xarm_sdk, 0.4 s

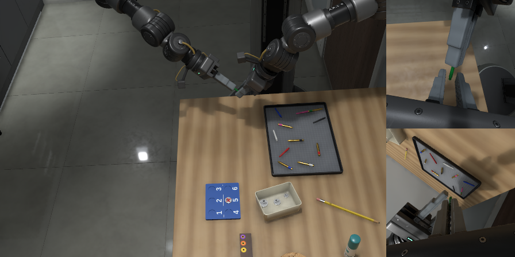R 534 -93 151, 14 81 -57, -60 -39 -70, 4. L 539 -59 138, -10 -56 -82, -98 18 0, 18. Camera 1509 87 1106, -62 -21 -75, -20 97 -10
right.set_servo_cartesian([533.9, -92.7, 151.1, -129.4, 25.8, -29.5])
right.set_gripper_position(29)
left.set_servo_cartesian([539.3, -59.4, 138.2, 179.9, -34.9, -100.1])
left.set_gripper_position(138)

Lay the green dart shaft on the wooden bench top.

right.set_servo_cartesian([533.9, -92.2, 151.1, -129.4, 25.8, -29.5])
right.set_gripper_position(0)
left.set_servo_cartesian([537.4, -65.8, 142.7, 180.1, -35.2, -100.2])
